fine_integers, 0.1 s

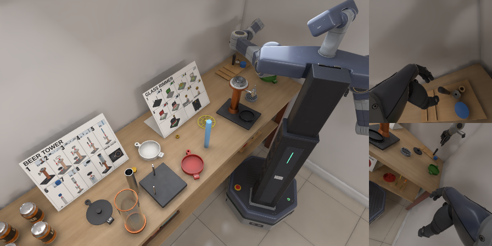R 339 -259 171, 0 0 -100, 57 82 0, 89, tips 15 -5 124, 24 99 125, 6 99 126, -10 40 66, -21 40 59. L 659 383 168, -1 0 -100, -29 -96 0, 44, tips 15 -18 125, 24 -76 125, 7 -77 125, -10 -40 66, -21 -39 59. Base. Camera -1000 348 1196, 63 16 -76, 25 -97 0
33914,-25888,17059,9443,29938,-31,8887,1509,-521,12423,2383,9880,12523,629,9852,12578,-1007,4031,6576,-2108,3955,5946,65909,38251,16771,31076,-4604,-90,4356,1521,-1768,12476,2379,-7594,12515,653,-7654,12505,-970,-4030,6616,-2129,-3918,5946,0,0,0

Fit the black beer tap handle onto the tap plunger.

33934,-25918,17081,9432,29941,-44,8872,1514,-518,12425,2375,9932,12521,626,9876,12575,-1011,4026,6531,-2079,3958,5948,66272,38626,14982,31165,-4201,17,4375,1531,-1759,12476,2376,-7675,12547,656,-7659,12502,-976,-3959,6609,-2066,-3917,5907,1,0,-1
